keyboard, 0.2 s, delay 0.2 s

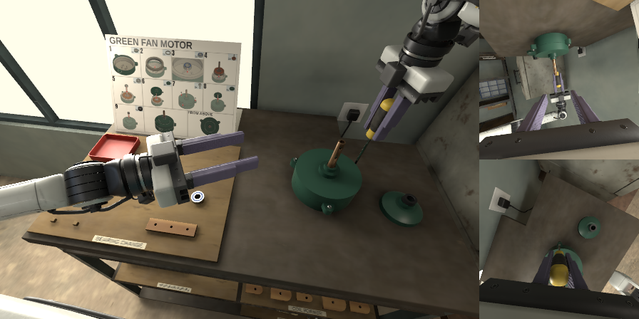R 316 351 400, 0 100 1, 14 1 -99, 29. L 8 310 295, 93 6 35, -35 0 94, 60. Base. Head 12 49. Camera 534, 0 75 66, 100 0 0

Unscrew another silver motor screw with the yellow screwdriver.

R> f7 e1 x29
